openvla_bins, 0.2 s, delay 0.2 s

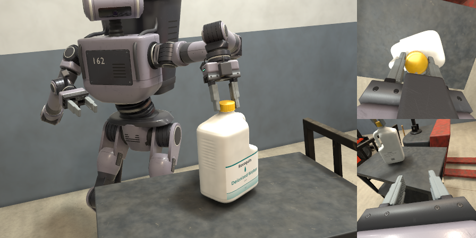R -323 -32 1249, 64 46 -62, -76 23 -61, 52. L 135 -38 1003, 15 99 -5, -97 14 -22, 46. Camera 536, -7 -96 -28

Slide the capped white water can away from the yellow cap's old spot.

128 128 128 128 128 128 141 141 132 128 130 134 130 99
